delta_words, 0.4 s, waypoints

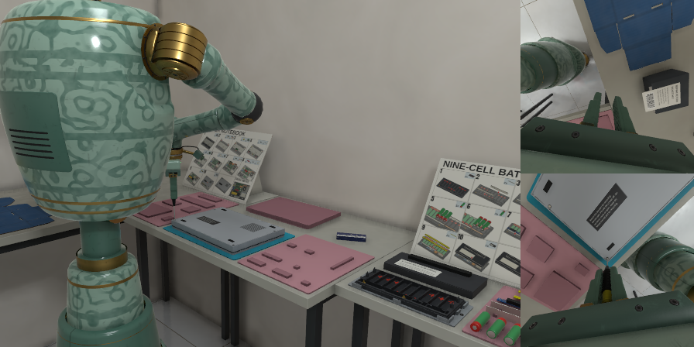R -277 389 1378, 0 100 0, 19 0 -98, 13. L -641 307 1475, 0 100 1, -25 -1 97, 22. Base. Camera 506, 0 22 97, 100 -1 0

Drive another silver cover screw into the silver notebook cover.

R near 1 cw 56 close 12 B500500500
